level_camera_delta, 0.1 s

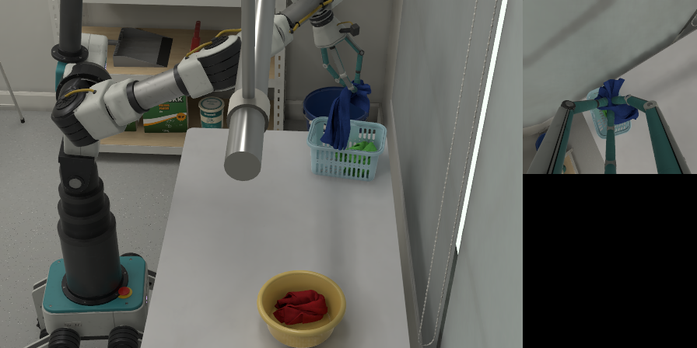R 243 1163 1898, 43 90 -3, -82 38 -43, 4, tips 0 -5 200, 8 5 200, -8 7 199. Base. Camera 1475, 0 61 79, 100 0 0

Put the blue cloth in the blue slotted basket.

R515515564504503499545t500532485i461477478m536478479 B500500500
